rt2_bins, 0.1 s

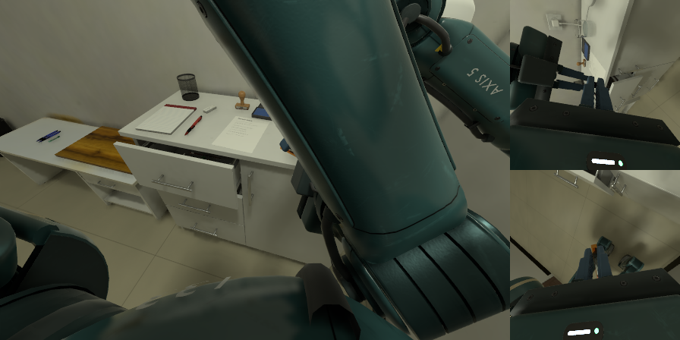R 396 39 394, -9 47 -88, 60 -68 -42, 10. L 354 2 397, 86 27 -43, -47 10 -88, 5. Camera 108 23 601, 69 20 -70, 28 -96 0

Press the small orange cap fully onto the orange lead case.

0 128 128 128 128 128 128 255 129 129 127 128 128 128 254
